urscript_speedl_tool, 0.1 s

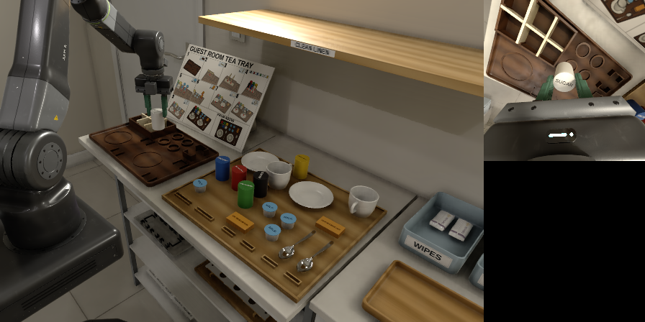R -264 482 1082, 0 100 0, 99 0 -11, 41. Base. Camera 1459, 2 52 85, 100 -4 0

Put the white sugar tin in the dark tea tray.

speedl(in_tool([0.096, -0.092, 0.038, 0.00, 0.00, 0.00]), a=5)
rq_move(180)
set_base([0.000, 0.000, 0.00])
